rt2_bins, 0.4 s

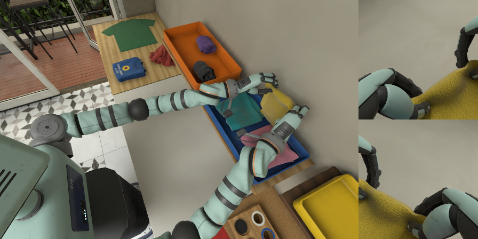R 795 -55 1278, 86 37 -36, 38 0 92, 5, tips 16 35 102, 18 53 106, 4 54 105. L 795 45 1278, 86 -37 -36, -39 -1 -92, 5, tips 16 -34 103, 17 -52 106, 3 -50 105. Base. Camera 368 -171 1696, 21 46 -86, 92 -39 1

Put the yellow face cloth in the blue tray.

0 106 128 122 128 140 129 255 128 128 128 128 128 128 128 128 128 106 128 122 128 142 127 255 128 128 128 128 128 128 128 128 128 128 128 128
